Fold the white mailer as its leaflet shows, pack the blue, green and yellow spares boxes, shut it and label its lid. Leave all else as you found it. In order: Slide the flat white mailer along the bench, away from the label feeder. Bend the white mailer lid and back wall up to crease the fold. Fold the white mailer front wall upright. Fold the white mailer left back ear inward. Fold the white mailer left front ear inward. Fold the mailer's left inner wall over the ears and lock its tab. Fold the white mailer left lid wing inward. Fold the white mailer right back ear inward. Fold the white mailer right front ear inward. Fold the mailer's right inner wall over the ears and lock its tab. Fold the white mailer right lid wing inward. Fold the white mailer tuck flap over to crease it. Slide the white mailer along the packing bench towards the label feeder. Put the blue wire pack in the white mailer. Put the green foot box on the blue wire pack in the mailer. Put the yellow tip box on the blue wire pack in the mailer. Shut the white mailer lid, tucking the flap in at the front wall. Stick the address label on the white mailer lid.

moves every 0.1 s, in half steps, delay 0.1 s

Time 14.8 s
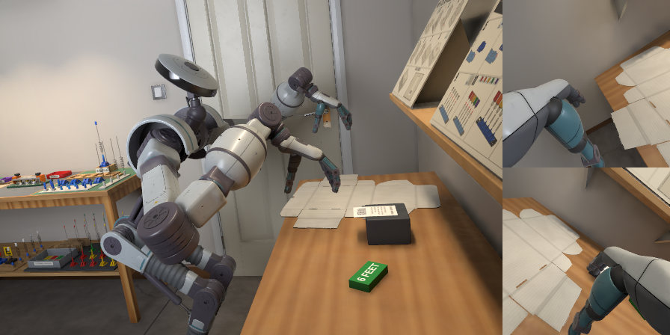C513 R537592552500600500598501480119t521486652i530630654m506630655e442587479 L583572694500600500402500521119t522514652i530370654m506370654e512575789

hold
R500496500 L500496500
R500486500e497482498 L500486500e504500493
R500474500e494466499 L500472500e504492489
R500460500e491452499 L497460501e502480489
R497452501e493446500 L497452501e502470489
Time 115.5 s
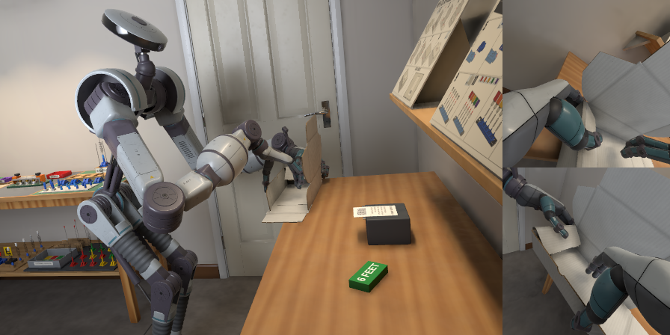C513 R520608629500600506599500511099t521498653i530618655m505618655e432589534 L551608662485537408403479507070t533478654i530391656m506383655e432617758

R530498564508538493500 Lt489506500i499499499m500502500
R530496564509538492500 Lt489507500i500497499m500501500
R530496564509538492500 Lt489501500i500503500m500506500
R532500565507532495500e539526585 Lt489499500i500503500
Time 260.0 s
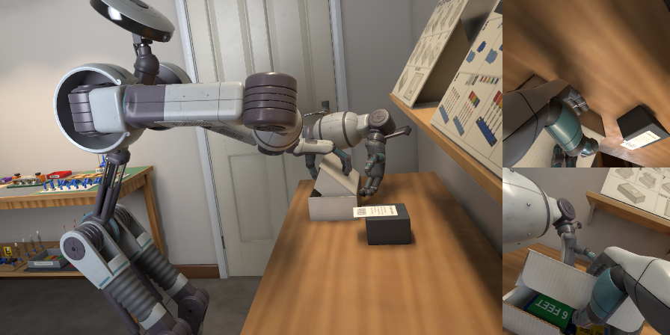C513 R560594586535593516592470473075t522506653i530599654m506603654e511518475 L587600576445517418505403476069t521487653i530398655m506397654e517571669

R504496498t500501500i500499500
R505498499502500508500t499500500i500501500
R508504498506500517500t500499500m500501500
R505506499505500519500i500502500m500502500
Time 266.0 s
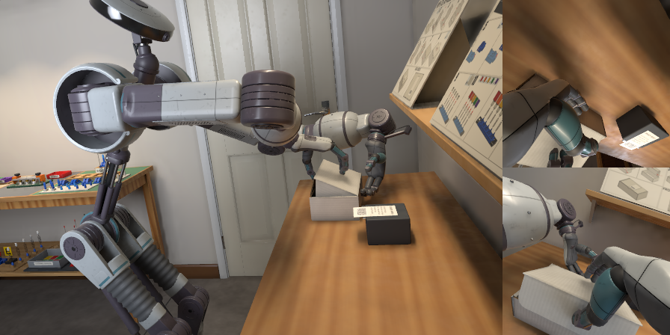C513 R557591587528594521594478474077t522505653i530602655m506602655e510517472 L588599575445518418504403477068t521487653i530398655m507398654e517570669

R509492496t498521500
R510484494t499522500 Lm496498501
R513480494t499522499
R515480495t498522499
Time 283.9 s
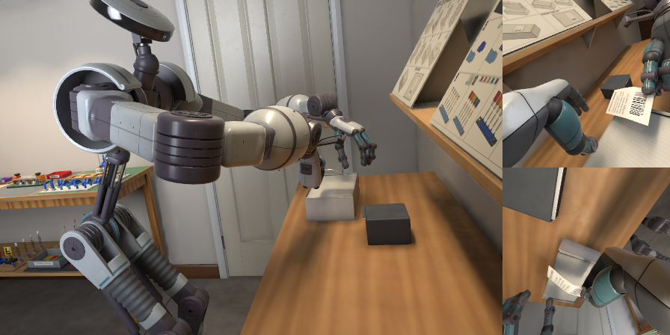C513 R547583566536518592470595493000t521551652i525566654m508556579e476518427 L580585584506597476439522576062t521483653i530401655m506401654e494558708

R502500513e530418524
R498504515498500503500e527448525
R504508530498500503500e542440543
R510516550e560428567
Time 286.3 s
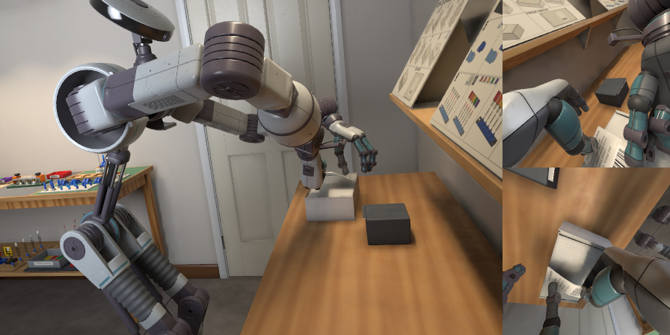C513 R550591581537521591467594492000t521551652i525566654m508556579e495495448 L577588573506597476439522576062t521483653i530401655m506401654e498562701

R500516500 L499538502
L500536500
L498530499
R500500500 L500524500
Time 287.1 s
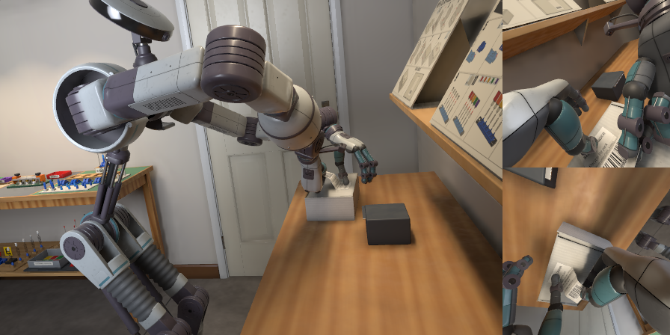C513 R550593581537521591467594492000t522551653i525567654m508556579e496497448 L577596574505597477439522576061t522482653i530401655m506401654e496565701

hold
R502498501t501506498i501493498
Rt501500500i500499500 Lt499501501
R502496501t500499500i500501500
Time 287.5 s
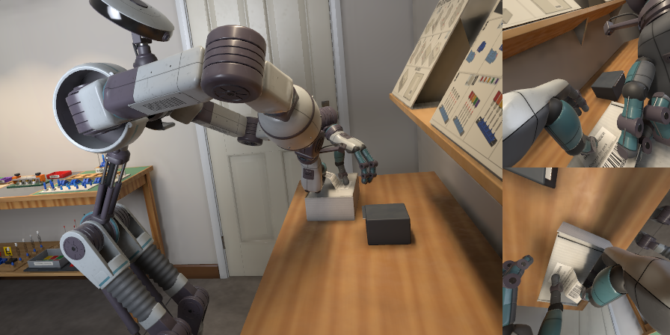C513 R550592581537521591467594492000t522551653i525568655m508556579e496497448 L577596573505597477439521576061t521482653i530401655m506401654e496565701

Lt500502501
R503498499t500499500i500501500
R503498499i500501500
Rt499495500i499505500m500500501
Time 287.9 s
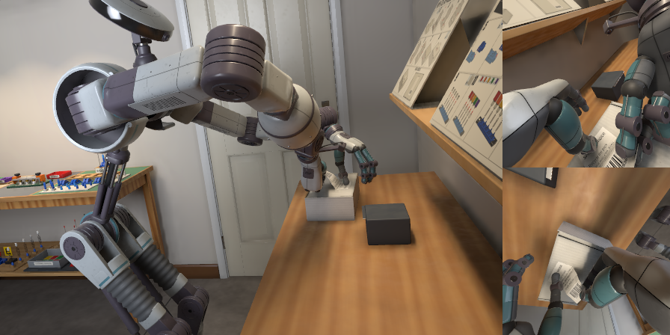C513 R550592581537521591467594492000t522549653i525570655m508556579e495496448 L577596573505597477439521576061t521482654i530401655m506401654e496565701

R500498500t499490500i498510499m500500502 Lt499503500
R500498500t499490500i498512499m500499509
R501498498t500493500i499510499m500499506
R498500496i499507500m500497506
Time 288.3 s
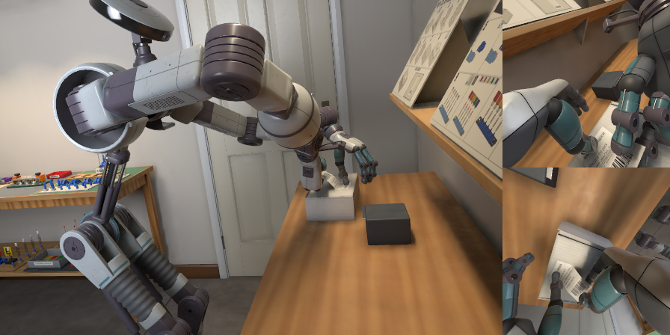C513 R550591581537521591467594492009t521539653i523582654m508554586e495496448 L577596573505597477439521576061t521482653i530401655m506401654e496565701

R490500497m500498505e499484502 Lt499504500
R486502496t500499500i500501500e500476504
R485500498i500498500e500474507
R484500500i500496500m500501502e500476507
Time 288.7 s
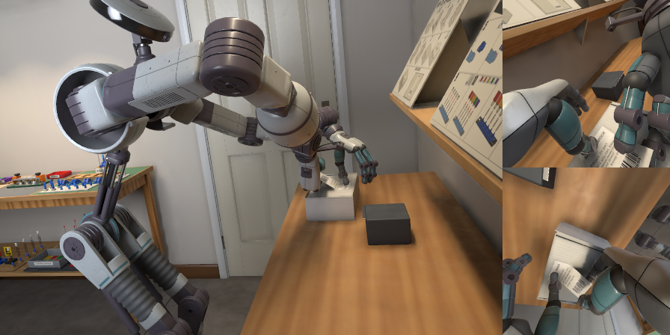C513 R548592581537520591467594492011t521538653i523586655m508552590e495492449 L577596573505597477439521576062t522483653i530401655m506401654e497565701

R482496499i500494500e499472506
R475498499i499494500m500501502e499468506
R470496499i499494499m500501502e500464512
R477498500i499494499m500501501e499474509 Lt496500500
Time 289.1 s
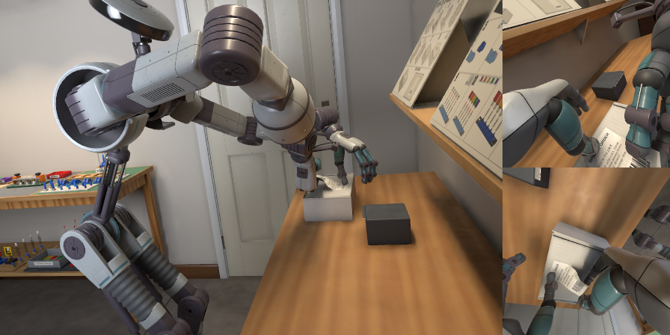C513 R544591580537520591467594492010t521538653i523582655m509553592e496486451 L576596573505597477439521576065t524486653i530401655m506401654e496565701

Ri500496499e499490502 Lt495499500
Ri500499500
Lt495499499
hold
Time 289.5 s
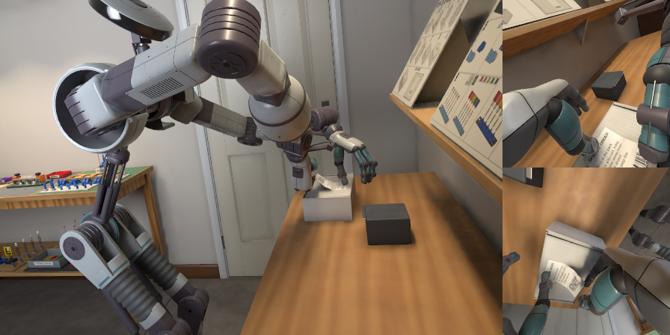C513 R543590580537521591467594492008t521537653i523579655m509554593e495485451 L576596573505597477439521576064t522485653i530401655m506401654e496565701

R503502499 Lt495499500
Lt495498500
R504502498
Lt495498500
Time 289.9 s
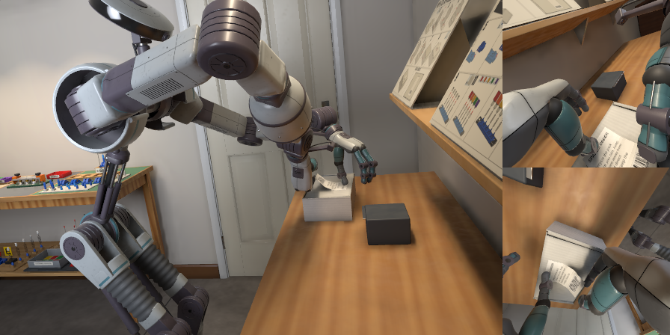C513 R543590580537521591467594492008t521537653i523579655m509554593e495485451 L576596573505597477439521576063t522485653i530401655m506401654e496565701

Lt495498500
R503502499 Lt496498500
Lt496498500
hold
R494500487t500495500i499505500e494488494 L499504502498500499500
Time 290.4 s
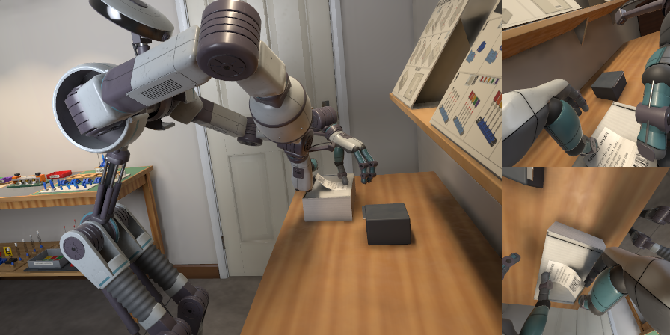C513 R543591580537521591467594492008t521537653i523579655m509554593e495486451 L576596573505597477439521576063t521484653i530401655m506401654e496565701

R480494463t500492500i499508500e476476477 L489490503498496499500e494498506
R466486434t500489500i499511500e450480446 L478484506e486492520
R458482413t500489500i499511500 L465492508t502500500
R458474402t500489500i499511500 L471506506t504501500
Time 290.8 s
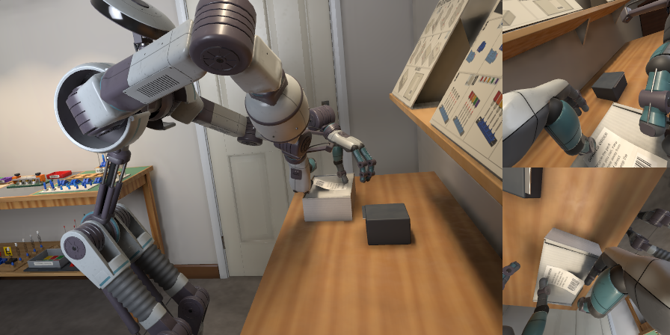C513 R538589571537521591466594492022t521528653i522588655m509554593e486482441 L574595574505597477437522575061t517482653i530401655m506401654e494564704

R461478396t500489500i499511500 L483528502
R462480397t500488500i499511500 L497520501
R467480398t500488500i500511500 L502492501500500500500
R467482405t500488500i500511500 L492484502
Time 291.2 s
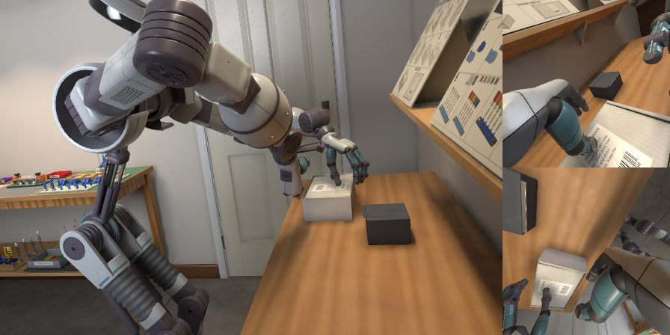C513 R530584551537521591467594492043t521514653i521602655m509554593e464488420 L570597575506597476437522575061t521482653i530401655m506401654e492564705

R471482418t500489500i500511500 L478488506
R478486443t500489500i500511500 L474508508
R490494473t500489500i500510500 L485526505
Rt500489500i500507500 L496518502
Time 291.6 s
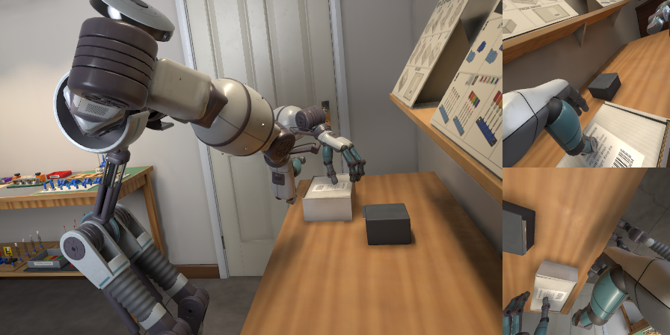C513 R525580536537520591467594493065t521500653i521617655m509554593e448492411 L567596576506597476437522575062t521483653i530401655m506401654e490564707

Rt500490500i500509499 L502490501
L495482501
L479488504
L473508507
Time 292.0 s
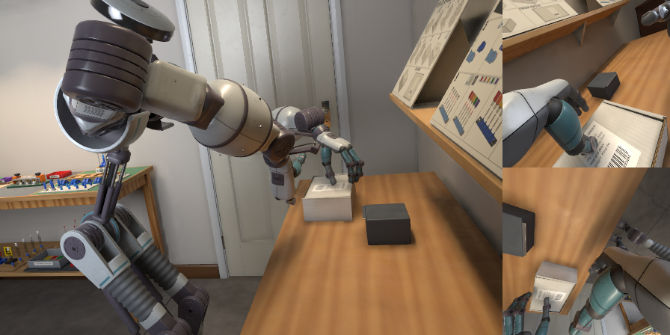C513 R525581536537520591466594492082t521488652i521627653m509554593e449492411 L566595576506597476437522575062t521483653i530401655m506401654e490563709

L483526506
L495518501
L500488500
L493482500
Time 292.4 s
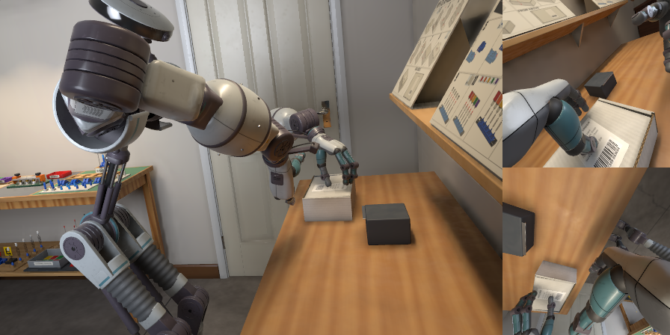C513 R525581536537520591467594492082t521488652i521627653m509554593e449492411 L562597577506597476437522575061t521482653i530401655m506401654e488563710

L481486505
L475510507
L484526504
L495520501
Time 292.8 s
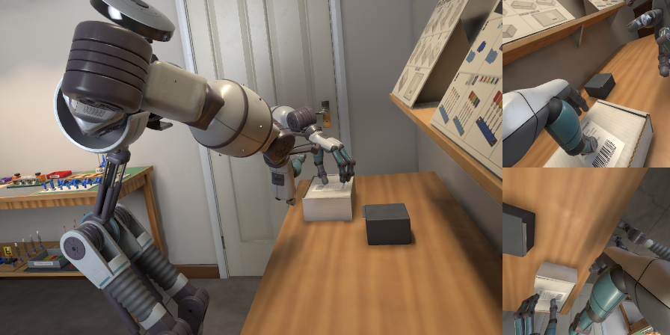C513 R525581536537520591467594492082t521488652i521627653m509554593e449492411 L559596578506597476437522575062t521483653i530401655m506401654e485562712

L500488500
L493480500
L480486507
L474508508
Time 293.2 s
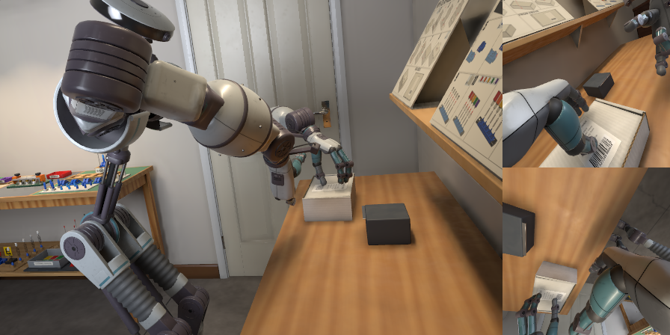C513 R525581536537520591466594492082t521488652i521627653m509554593e449492411 L558595578506597476437522575062t521483653i530401655m506401654e485561713

L484526504e488498509
L495518501
L500490500
L493480500
